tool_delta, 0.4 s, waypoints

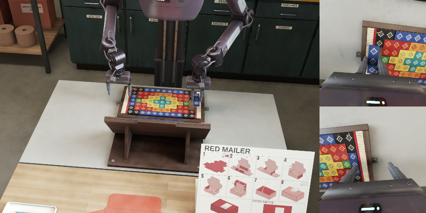R -176 1145 1441, 1 100 0, -100 1 8, 91. L 209 1140 1399, 0 100 -1, -100 0 6, 29. Base. Camera 1204, 2 65 76, 100 -2 0

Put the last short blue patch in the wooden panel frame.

R501554499499500500500 L486518514500500502495 B500500500
